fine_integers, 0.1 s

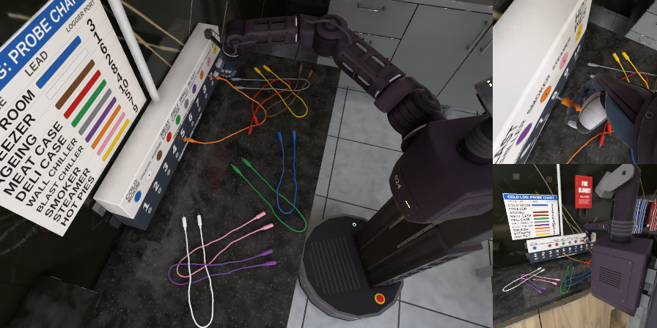R 545 -530 157, 59 33 -74, -34 -73 -59, 2, tips 16 28 90, 15 47 91, 5 38 53, -8 36 47, -18 35 43. Base. Camera 532 246 903, -5 -49 -87, -99 15 -3
54486,-53017,15659,-24288,7174,-6834,179,1614,2820,9019,1541,4745,9149,536,3774,5274,-830,3590,4709,-1814,3508,4257,0,0,0

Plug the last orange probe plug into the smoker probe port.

55724,-53316,15667,-24357,6921,-6893,0,1674,3505,8722,1650,4184,8825,536,3699,5338,-850,3553,4666,-1780,3511,4245,-3,9,0
